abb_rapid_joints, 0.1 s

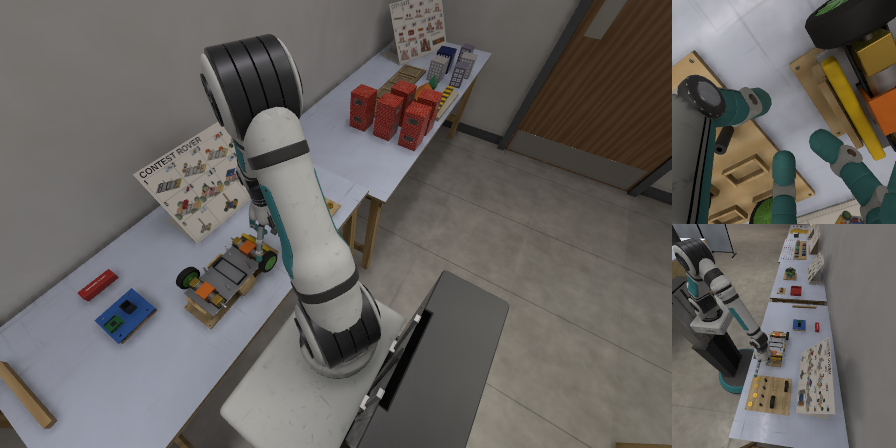R joints 28 30 121 -1 31 -30, 445 -205 968, -3 0 -100, 100 6 -3, 40, tips 0 -28 147, 112 -36 129, 16 22 147, -16 23 147, -112 -36 130. Torso joints 799. Base. Camera -17 124 1735, 32 -49 -81, -83 -55 0
MoveAbsJ [27.7,29.7,120.7,-1.4,31.3,-29.7], vmax, fine, tool0;
g_MoveTo 39.5;
Set_thumb [0.0,-27.9,146.7];
Set_index [112.1,-36.5,129.3];
Set_middle [16.1,22.4,146.7];
Set_ring [-16.3,22.5,146.5];
Set_little [-111.9,-36.1,129.9];
Set_torso [798.5];
Set_base [0.0,0.0,0.0];

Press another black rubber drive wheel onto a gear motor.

MoveAbsJ [32.1,34.3,112.6,-1.3,34.3,-33.9], vmax, fine, tool0;
g_MoveTo 39.7;
Set_thumb [0.0,-28.4,147.0];
Set_index [111.7,-36.2,129.5];
Set_middle [15.5,21.6,146.5];
Set_ring [-16.3,22.9,146.6];
Set_little [-111.6,-35.9,130.1];
